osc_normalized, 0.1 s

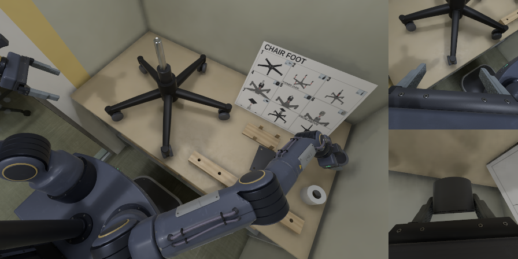R 697 -624 75, 41 -67 -62, 85 52 -1, 73. L 276 335 285, 49 -37 -79, -60 -80 0, 110. Base. Camera 221 -301 743, 36 27 -89, 57 -82 -2

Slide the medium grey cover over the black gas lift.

[-0.004, 0.062, 0.133, 0.004, -0.009, 0.071, -0.15, 0.000, 0.000, 0.000, 0.000, 0.000, 0.000, -1.00, 0.000, 0.000, 0.000]
